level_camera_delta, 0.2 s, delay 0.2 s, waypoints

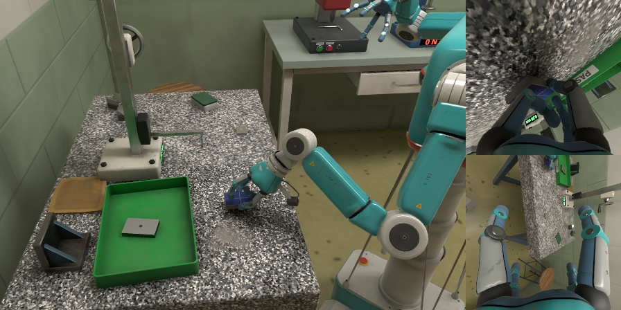R 402 370 1193, -68 63 -39, -67 -32 67, 126, tips 0 -73 123, 72 0 123, 0 72 123, -72 0 123. L 20 661 710, -61 79 -5, 9 1 -100, 45, tips 0 15 125, -17 0 79, 0 -43 124, -30 0 123. Camera 696, 0 59 81, 100 1 0

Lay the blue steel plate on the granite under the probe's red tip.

R500500501 L479499568500500500486t500488494i500500500m500517497r500500500
